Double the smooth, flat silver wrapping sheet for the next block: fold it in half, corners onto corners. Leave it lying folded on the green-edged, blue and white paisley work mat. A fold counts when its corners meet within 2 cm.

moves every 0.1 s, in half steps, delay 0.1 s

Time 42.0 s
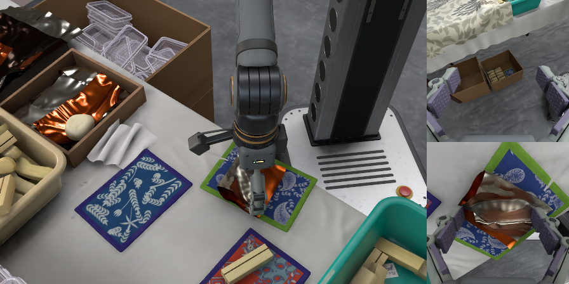C553 R512674357500600499491501600095e515587432 L689634348424544452452512587106e698577441

R498444501
R498434501
R499432498
R499450498
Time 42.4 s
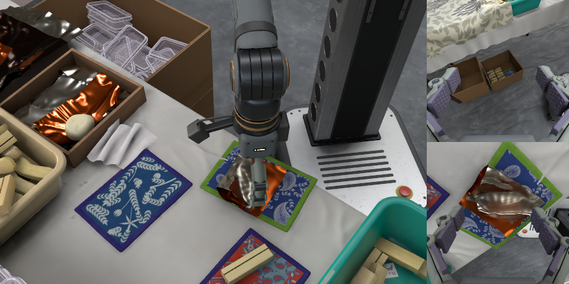C553 R512666357500600498491502600095e511585435 L689634348424544452452512587106e698577441

hold
hold
hold
hold
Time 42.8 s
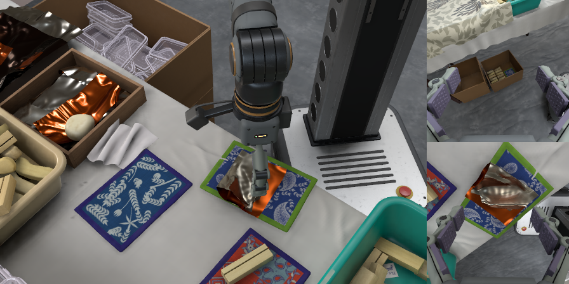C553 R512659357500600499491501600095e507583436 L689634348424544452452512587106e698577441

R494492502502502499483
R489484502503504501465
R483482507
R481486511502504499460
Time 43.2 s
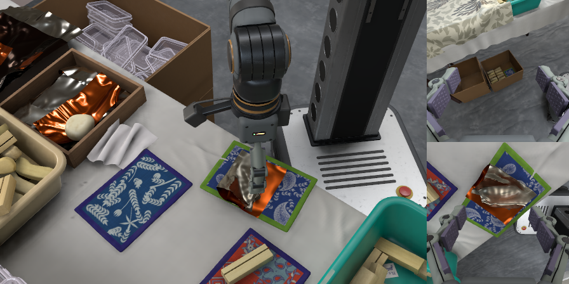C553 R511657357500600499492501600085e506582436 L689634348424544452452512587106e698577441

R480492513502502499462
R482496512502500499460
R485504510500500500473
R488510508500500500476
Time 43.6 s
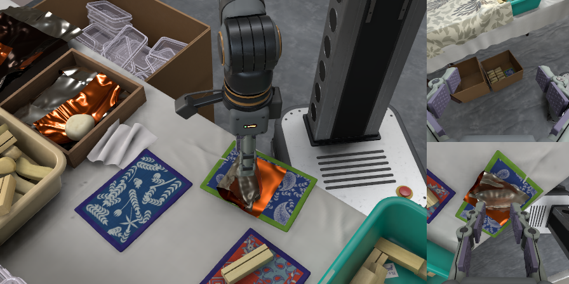C553 R508655359500600500493500600029e502580437 L689634348424544452452512587106e698577441

R492520506
R495528503
R498534501
R500536500
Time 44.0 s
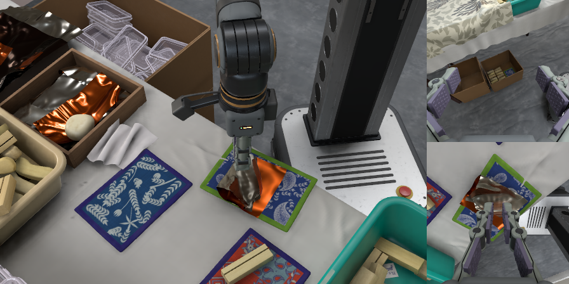C553 R507658360500600500493500600013e502580438 L689634348424544452452512587106e698577441

R503538501
R504534499
R512526499
R517516500
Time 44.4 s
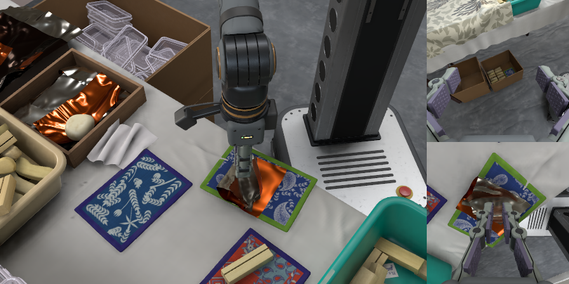C553 R508664360500600500493500600013e505582437 L689634348424544452452512587106e698577441

R522510500
R524506500
R526506502
R526506502
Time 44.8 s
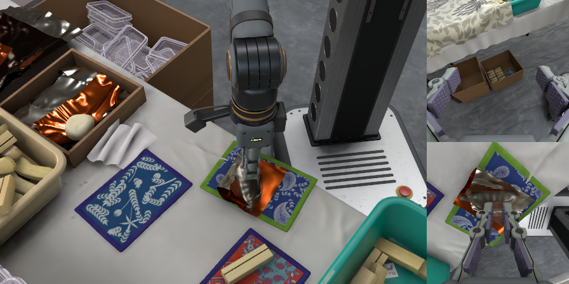C553 R512665360500600500493500600013e508584437 L689634348424544452452512587106e698577441

R526510502
R522512500
R519516499
R514520500
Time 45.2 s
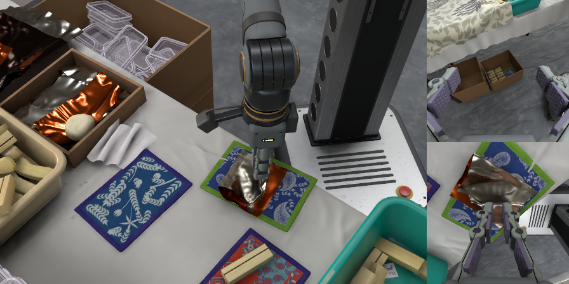C553 R516666361500600500493500600013e512586438 L689634348424544452452512587106e698577441

R511522502
R508522502
R503520501
R502518499
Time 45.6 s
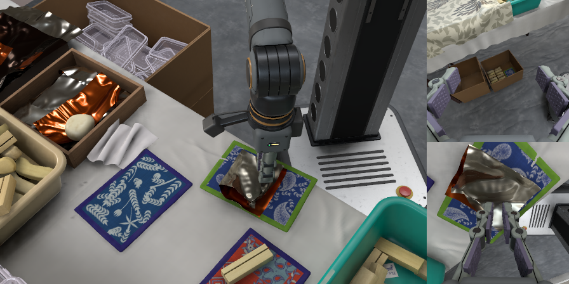C553 R518669361500600500493500600013e515587438 L689634348424544452452512587106e698577441

R500516500
R499514498
hold
R499504498
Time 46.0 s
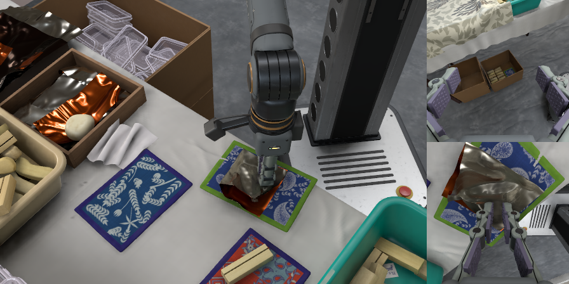C553 R518671361500600500493500600013e516587437 L689634348424544452452512587106e698577441

R498492501
R498478501500500500512
R496462501
R494450499500500500529
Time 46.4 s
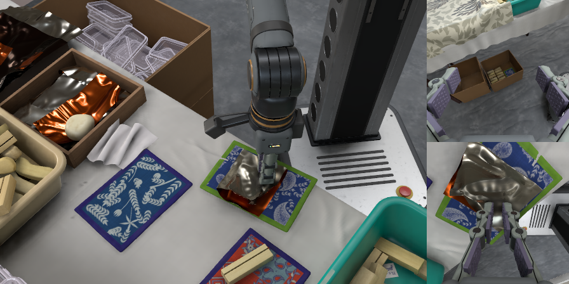C553 R518669361500600500493500600013e515587437 L689634348424544452452512587106e698577441

R494448499
R493450497
R494466499
hold
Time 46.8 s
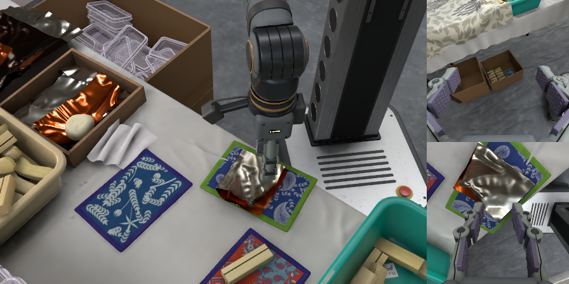C553 R517660361499600500493500600042e511585439 L689634348424544452452512587106e698577441

hold
hold
hold
R498504494500514500504
R498506489500528500509
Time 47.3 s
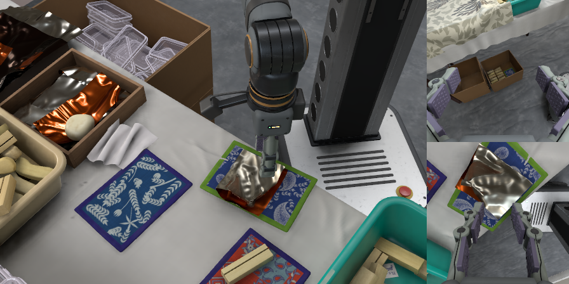C553 R517659361500600500493500600042e509584439 L689634348424544452452512587106e698577441

R495508486500538500500
R494508485500542500508
R496508483499544498500
R497508485499546498504
